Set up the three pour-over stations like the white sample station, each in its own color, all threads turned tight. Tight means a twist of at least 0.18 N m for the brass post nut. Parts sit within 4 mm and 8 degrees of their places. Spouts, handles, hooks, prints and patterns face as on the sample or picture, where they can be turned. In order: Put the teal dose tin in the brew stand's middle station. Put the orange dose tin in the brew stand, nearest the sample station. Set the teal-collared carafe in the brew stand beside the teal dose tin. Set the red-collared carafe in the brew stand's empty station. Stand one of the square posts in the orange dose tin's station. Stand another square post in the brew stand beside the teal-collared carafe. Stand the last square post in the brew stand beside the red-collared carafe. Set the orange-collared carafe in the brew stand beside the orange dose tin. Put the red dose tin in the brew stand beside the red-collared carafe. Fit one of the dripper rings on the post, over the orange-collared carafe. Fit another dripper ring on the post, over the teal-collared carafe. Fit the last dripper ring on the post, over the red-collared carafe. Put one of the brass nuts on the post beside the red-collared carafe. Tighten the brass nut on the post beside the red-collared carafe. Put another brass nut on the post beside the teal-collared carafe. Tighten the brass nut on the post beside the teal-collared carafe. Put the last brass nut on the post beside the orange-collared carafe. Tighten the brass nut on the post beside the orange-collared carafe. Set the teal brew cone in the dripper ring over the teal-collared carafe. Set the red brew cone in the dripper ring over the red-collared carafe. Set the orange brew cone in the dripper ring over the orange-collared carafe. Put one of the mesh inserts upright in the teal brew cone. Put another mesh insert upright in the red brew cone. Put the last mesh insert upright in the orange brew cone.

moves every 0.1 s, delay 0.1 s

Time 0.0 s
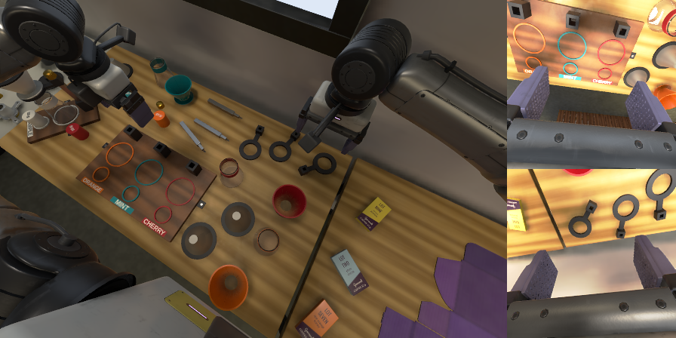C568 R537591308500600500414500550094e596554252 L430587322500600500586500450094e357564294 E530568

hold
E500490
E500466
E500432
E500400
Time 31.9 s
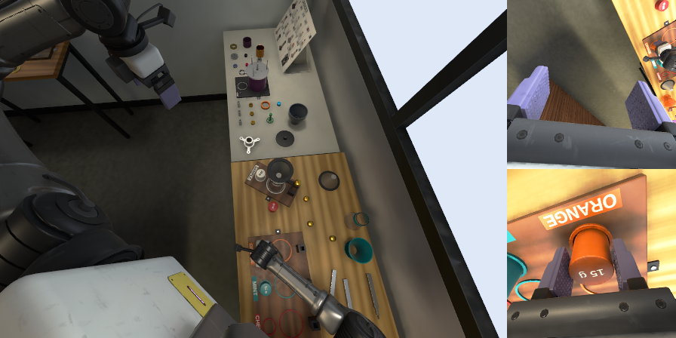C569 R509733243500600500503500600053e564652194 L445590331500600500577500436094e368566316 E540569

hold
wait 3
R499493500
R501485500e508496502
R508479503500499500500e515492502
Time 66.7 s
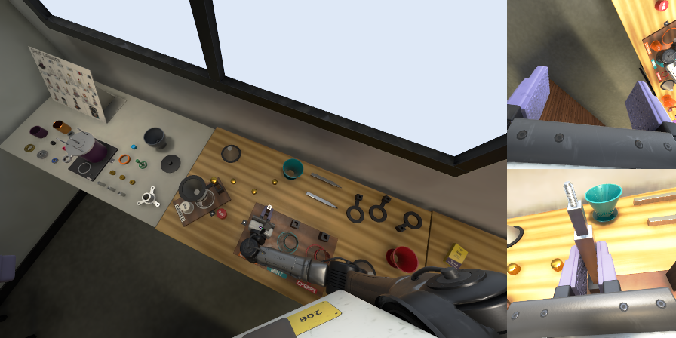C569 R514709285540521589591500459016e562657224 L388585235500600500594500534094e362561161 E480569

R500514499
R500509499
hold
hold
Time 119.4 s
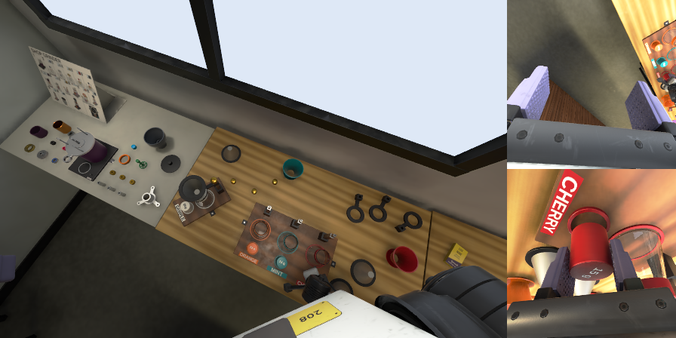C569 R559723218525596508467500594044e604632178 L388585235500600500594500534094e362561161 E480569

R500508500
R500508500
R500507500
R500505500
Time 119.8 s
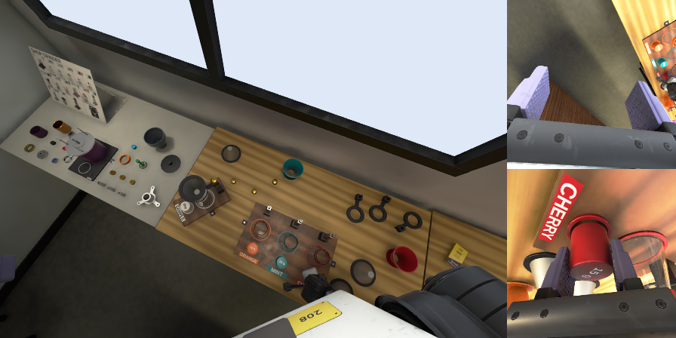C569 R559727218525596508467500594044e603634179 L388585235500600500594500534094e362561161 E480569

R500503500
hold
hold
R500500500500500500514
hold
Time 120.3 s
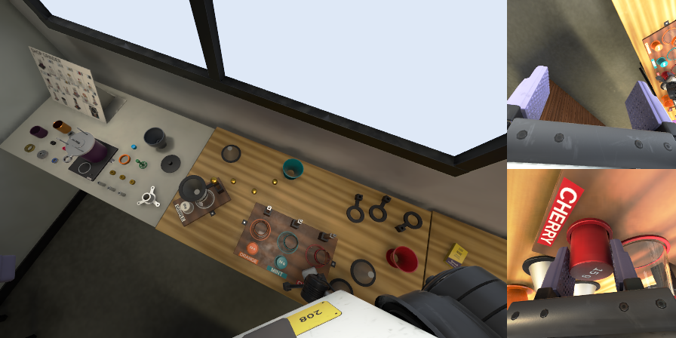C569 R559728218525596508467500594044e603634179 L388585235500600500594500534094e362561161 E480569

hold
hold
hold
hold
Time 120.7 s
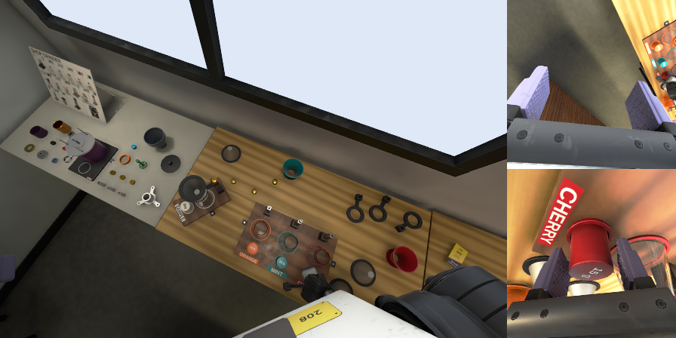C569 R559728218525596508467500594058e603634179 L388585235500600500594500534094e362561161 E480569

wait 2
R500493500
R500485500
R500473500e510491494
R501463500e513487493
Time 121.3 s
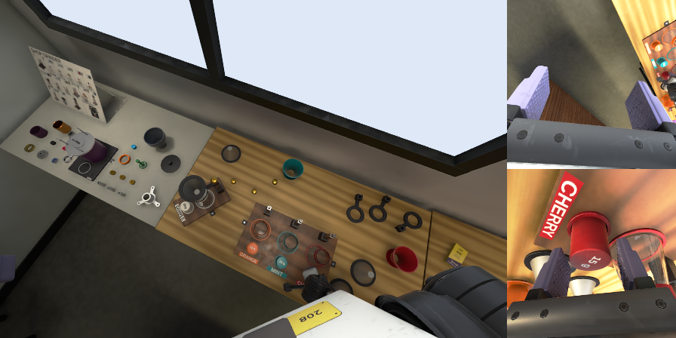C569 R559721218525597508467500594058e605632177 L388585235500600500594500534094e362561161 E480569

R504458502500501500500e515484492
R509459504500503500494e516482492
R522471509501508501500e520482497
R535486515501512502500
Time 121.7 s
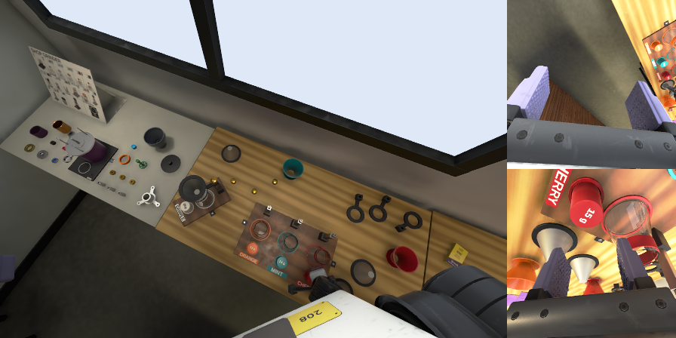C569 R563705220524597507473500596058e612624175 L387585235500600500594500534094e362561161 E480569

R544495520501514502500
R547499521501516503500e525482508
R548500521502516503500e526481510
R549500521502516503500e523482510
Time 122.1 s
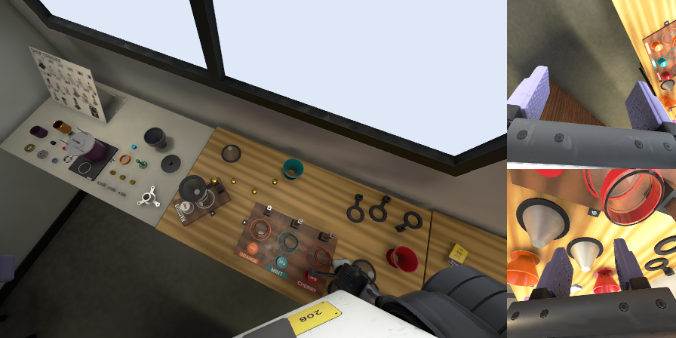C569 R583704229521598504495497600052e623616178 L388585236500600500594500534094e362561161 E480569

R548500521501516503500e521483510
R548501521501516503500e519485510
R548501521501516503500e517486511
R548500520501516502500e516487511
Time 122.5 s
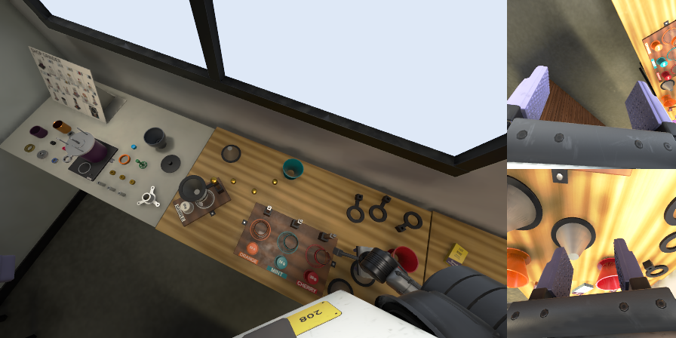C569 R601704236518598501516496599052e630611181 L388585235500600500594500534094e362561161 E480569

R548500521502516502500
R548501522502516503500e503498503
R548500521501516503500e499502502
R547500521501516503500e496508502
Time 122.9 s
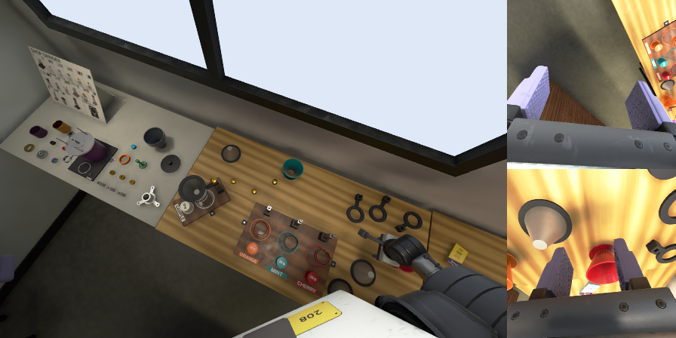C569 R624704247513599499543496590052e634607185 L388585235500600500594500534094e362561161 E480569

R548500521501516503500e499509507
R547501520501516503500e504506514
R547501522501516502500e508503520
R547500523502516502500e508504523
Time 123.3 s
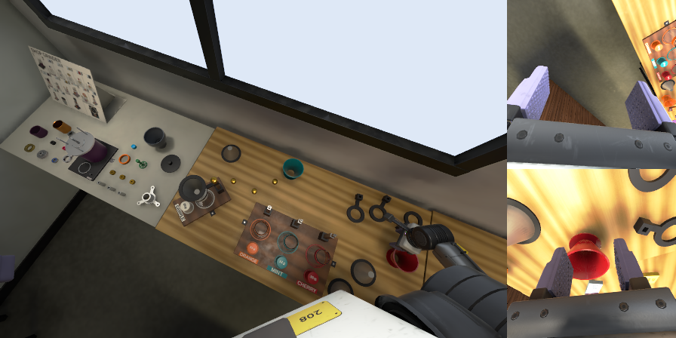C569 R645704256508600498564497577052e636610191 L388585235500600500594500534094e362561161 E480569

R547501521502516503500
R546503519501516503500
R537511517501515502500
R527521513501514502500
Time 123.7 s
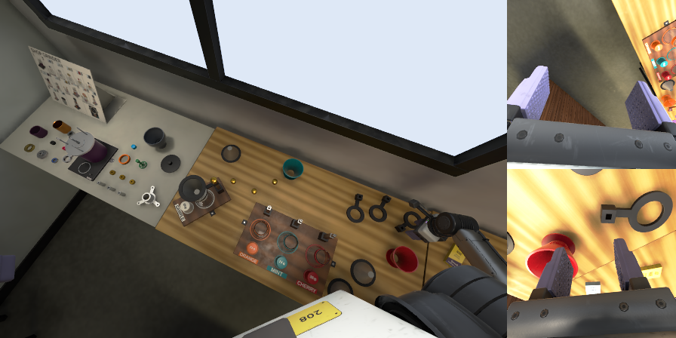C569 R664706265503600499580498560052e637614202 L388585236500600500594500534094e362561161 E480569

R514533507501511502500
R505539503500509501500
R500533500500507500500
R499522499500504500500
